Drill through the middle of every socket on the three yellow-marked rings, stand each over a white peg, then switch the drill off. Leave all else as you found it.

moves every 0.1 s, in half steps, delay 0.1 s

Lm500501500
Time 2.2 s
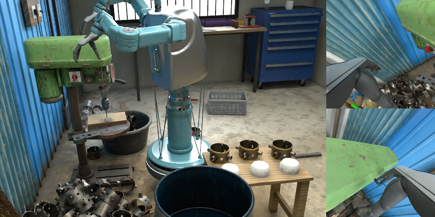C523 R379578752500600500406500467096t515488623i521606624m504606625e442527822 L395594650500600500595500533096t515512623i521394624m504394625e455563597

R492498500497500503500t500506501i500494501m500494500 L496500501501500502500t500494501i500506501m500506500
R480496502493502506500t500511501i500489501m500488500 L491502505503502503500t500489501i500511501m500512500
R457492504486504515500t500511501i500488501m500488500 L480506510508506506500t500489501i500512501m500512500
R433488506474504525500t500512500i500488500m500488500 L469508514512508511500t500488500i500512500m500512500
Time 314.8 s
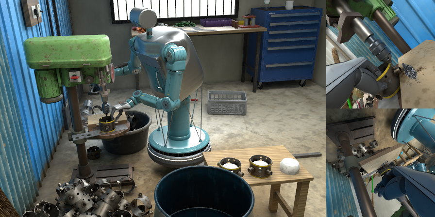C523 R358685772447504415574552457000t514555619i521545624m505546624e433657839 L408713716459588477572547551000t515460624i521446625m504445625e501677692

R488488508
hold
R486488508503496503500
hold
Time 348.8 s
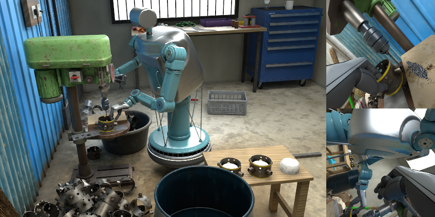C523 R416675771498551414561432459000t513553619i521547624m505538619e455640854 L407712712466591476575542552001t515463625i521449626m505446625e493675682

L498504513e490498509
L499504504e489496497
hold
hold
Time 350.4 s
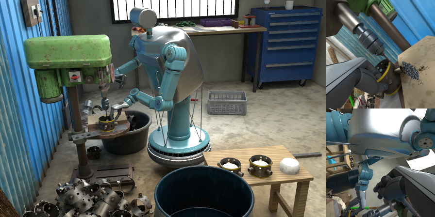C523 R416675771498551414561432459000t514553619i523547625m505538619e455640854 L407713715468592477575540553001t515463624i521448626m505446625e490675684

hold
hold
L497498497503496495500e484496496
L492496494505494488500e470492492
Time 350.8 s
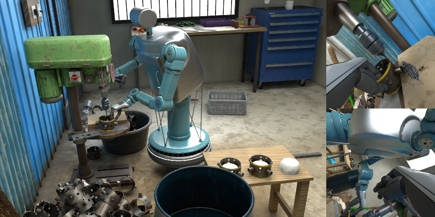C523 R416675771498551414561432459000t514553619i523547625m505538619e455640854 L407713715468592477575540553001t515464625i521449626m505447625e490675684

L493498496503496491500e472492490
hold
L500502500e489494493
Le487494491
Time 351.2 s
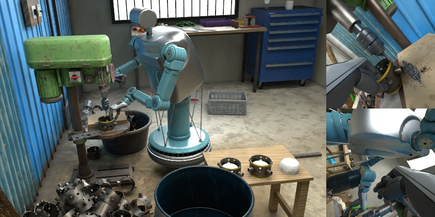C523 R416675771498551414561432459000t514553619i523547625m505538619e455640854 L406713714474594479576533556001t515464625i521450626m505446625e486673683

L500502500
hold
hold
hold
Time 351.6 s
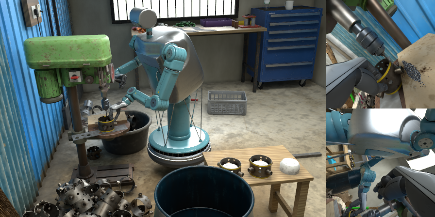C523 R416675771498551414561432459000t514553619i523547625m505538619e455640854 L406713714474594479575533556001t514464625i521450625m505446625e484673681

Lt504486495m500502498
hold
hold
hold
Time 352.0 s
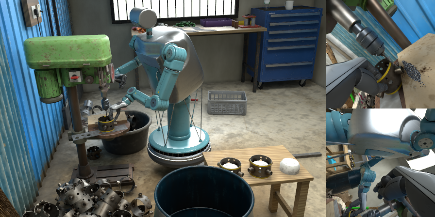C523 R416675771498551414561432459000t514553619i523547625m505538619e455640854 L406713714474594479576533556001t515464624i521450625m505446625e484673681

hold
hold
Rt501506498i497492497
hold
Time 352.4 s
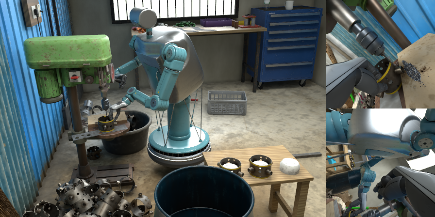C523 R416675771498551414561432459000t514553619i523547625m505538619e455640854 L406713714474594479576533556001t515464624i521450625m505446624e484673681

hold
hold
hold
L499500498501492496500
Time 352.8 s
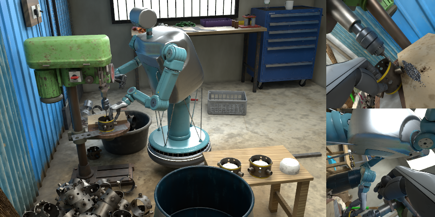C523 R416675771498551414561432459000t514553619i522548625m505538619e455640854 L406713714474594479576533556001t515464624i521450625m505446624e484673681

L498498499502486493500e481492514
L498498501501488496500e476490505
L498500501
hold
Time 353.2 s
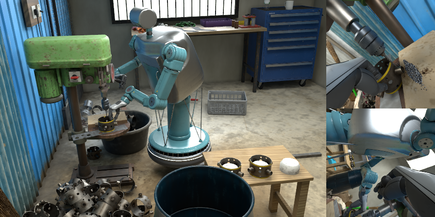C523 R416675771498551414561432459000t514553619i522548625m505538619e455640854 L406713714479595478573530562001t515464624i521450625m505445625e481671683

L500502500
hold
hold
hold
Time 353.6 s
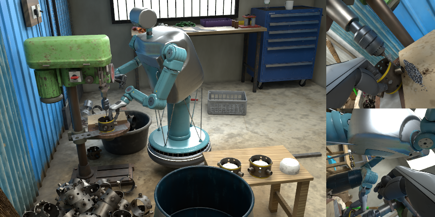C523 R416675771498551414561432459000t514553619i522548625m505538619e455640854 L406713714479595478572530562001t515464624i521450625m505445625e481671683

hold
hold
hold
hold
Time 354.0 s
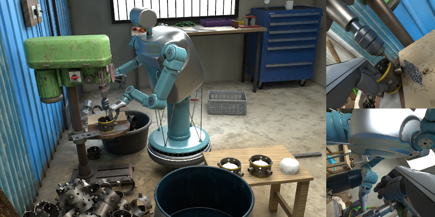C523 R416675771498551414561432459000t514553619i522548625m505538619e455640854 L406713714479595478572530562001t515464624i521450625m505445625e481671683

hold
hold
hold
hold
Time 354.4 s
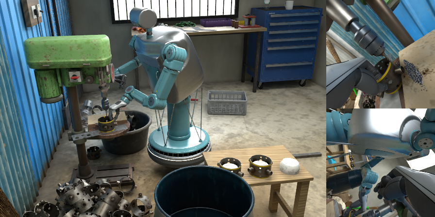C523 R416675771498551414561432459000t514553619i522548625m505538619e455640854 L406713714479595478572530562001t515464624i521450625m505445625e481671683

hold
hold
hold
hold
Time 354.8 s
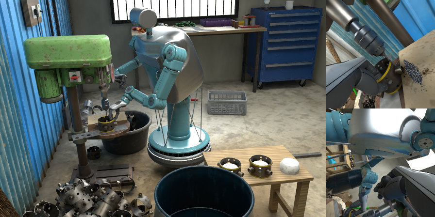C523 R416675771498551414561432459000t514553619i522548625m505538619e455640854 L406713714479595478572530562001t515464624i521450625m505445625e481671683

hold
hold
hold
hold
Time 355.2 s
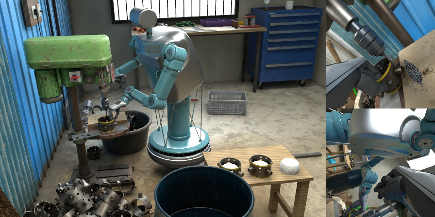C523 R416675771498551414561432459000t514553619i522548625m505538619e455640854 L406713714479595478572530562001t515464624i521450625m505445625e481671683

hold
hold
hold
hold
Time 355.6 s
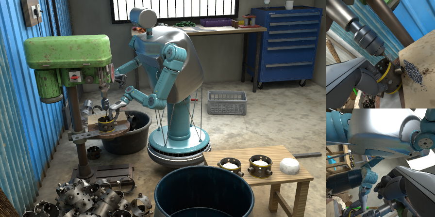C523 R416675771498551414561432459000t514553619i522548625m505538619e455640854 L406713714479595478572530562001t515464624i521450625m505445625e481671683

hold
hold
hold
hold
